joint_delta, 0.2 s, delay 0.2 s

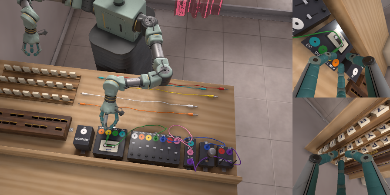R joints 121 57 -101 111 128 -111 46, 501 -327 188, 32 -9 -94, 72 67 18, 22, tips 0 -19 147, 17 9 146, -16 9 147. L joints 93 43 -81 92 88 -98 -87, 677 294 136, 61 15 -78, 76 19 63, 27, tips 0 22 147, 19 -10 147, -19 -11 147. Torso joints 228. Base. Camera 1126 744 1511, -44 -22 -87, -47 88 1

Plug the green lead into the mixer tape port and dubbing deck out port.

R500500500500500500500499t500500500i500500501m500500500 L405509497504294624499501t500500499i500500500m500500500 B500500500
